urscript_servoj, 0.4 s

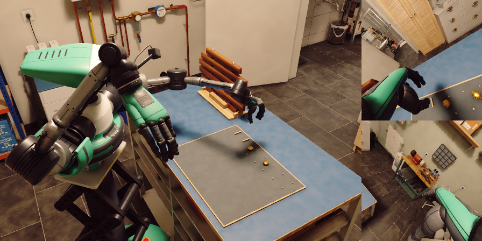R joints 151 50 -96 80 -92 113 -130, 431 -321 594, 0 0 -100, 88 -48 0, 96, tips 15 -12 123, 21 106 124, 4 106 125, -13 107 122, -28 104 102. L joints 74 52 -62 80 40 -91 75, 602 409 180, 1 0 -100, -58 -82 -1, 34, tips 15 -22 124, 23 -71 125, 6 -72 125, -10 -40 66, -21 -39 59. Torso joints 310. Base. Camera 691 -889 1096, -27 77 -58, 95 30 -5
servoj([2.6359, 0.8685, -1.6784, 1.4021, -1.6049, 1.9689, -2.2662]) # right
rq_move(0) # right
set_thumb([0.015, -0.012, 0.123]) # right
set_index([0.021, 0.106, 0.124]) # right
set_middle([0.004, 0.106, 0.125]) # right
set_ring([-0.013, 0.107, 0.122]) # right
set_little([-0.028, 0.104, 0.102]) # right
servoj([1.2886, 0.9130, -1.0870, 1.3999, 0.6904, -1.5817, 1.3172]) # left
rq_move(164) # left
set_thumb([0.015, -0.022, 0.124]) # left
set_index([0.023, -0.071, 0.125]) # left
set_middle([0.006, -0.072, 0.125]) # left
set_ring([-0.010, -0.040, 0.066]) # left
set_little([-0.021, -0.039, 0.059]) # left
set_torso([0.310])
set_base([0.000, 0.000, 0.0000])

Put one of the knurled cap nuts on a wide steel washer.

servoj([2.6367, 0.8680, -1.6780, 1.4007, -1.6045, 1.9697, -2.2668]) # right
servoj([1.2682, 0.6694, -1.1475, 1.1820, 0.6026, -1.4813, 1.3653]) # left
rq_move(163) # left
set_middle([0.007, -0.072, 0.125]) # left
set_little([-0.021, -0.039, 0.060]) # left
